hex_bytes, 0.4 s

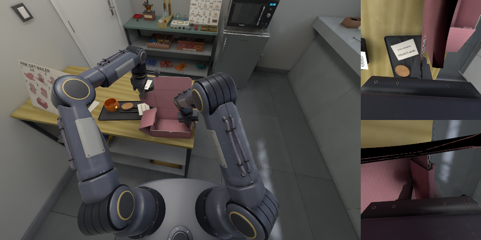R 68 687 448, 26 97 -1, 96 -26 -6, 35. L -208 534 544, -6 99 -12, -6 -12 -99, 2. Base. Head 0 54. Camera 717, 0 81 58, 100 0 0

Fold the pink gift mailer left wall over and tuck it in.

7FB80781C800800800AE77FE8AB80B8F98137EEFFF800800800800800
